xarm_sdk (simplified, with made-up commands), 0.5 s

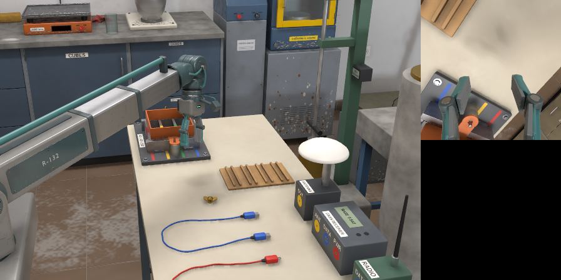R 595 476 111, -5 -19 -98, -76 -63 16, 58. Base. Camera 341 -971 804, 19 88 -43, 98 -21 0
arm.set_servo_cartesian([595.1, 475.9, 111.3, 170.5, -6.5, -49.0])
arm.set_gripper_position(513)
base.move(0.0, 0.0, 0.0)

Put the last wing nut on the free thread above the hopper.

arm.set_servo_cartesian([612.3, 320.6, 80.8, 177.8, -16.8, -95.6])
